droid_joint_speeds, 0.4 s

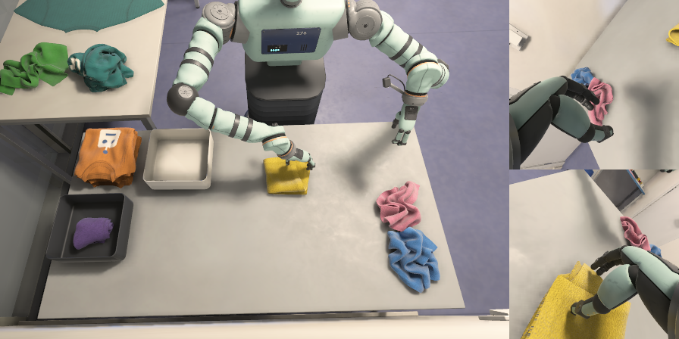R joints 96 42 -94 102 96 -38 10, 466 27 800, 0 -4 -100, 17 99 -4, 60, tips 13 3 105, 18 76 105, 3 76 105. L joints 35 61 8 131 113 -135 87, 446 311 961, -9 0 -100, -99 8 9, 39, tips 13 -14 104, 18 -65 105, 3 -65 105. Torso joints 174. Base. Camera 948 -107 1797, -42 -2 -91, 2 100 -3

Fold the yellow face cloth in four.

[-0.05, -0.07, -0.03, -0.07, -0.07, 0.00, 0.01, 0.25, 0.000, 0.000, 0.000, 0.000, 0.000, 0.000, 0.000, 0.000, 0.000, 0.00, 0.00, 0.00, 0.00, 0.00, 0.00, 0.00, 0.52, 0.000, 0.000, 0.000, 0.000, 0.000, 0.000, 0.000, 0.000, 0.000, 0.000, 0.000, 0.000, 0.000]
